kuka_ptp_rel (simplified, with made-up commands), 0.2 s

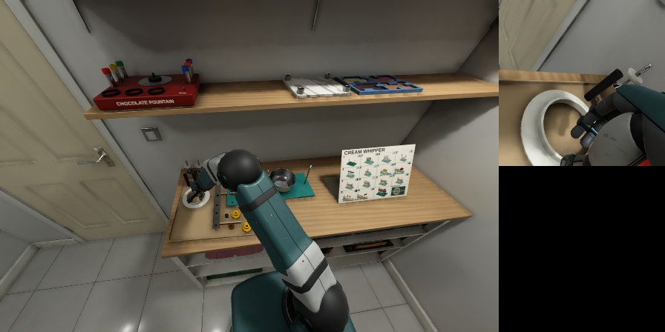R joints -33 47 95 1 0, 581 360 65, 0 0 -100, 84 55 0, 22, tips 15 29 124, 21 65 125, 4 65 125. Torso joints 704. Base. Head -7 44. Camera 21 162 801, 72 -9 -69, -13 -99 0

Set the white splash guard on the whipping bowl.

PTP_REL {A1 -0.09, A2 1.96, A3 -0.29, A4 -1.71, A5 0.08}
GRIP(21.5)
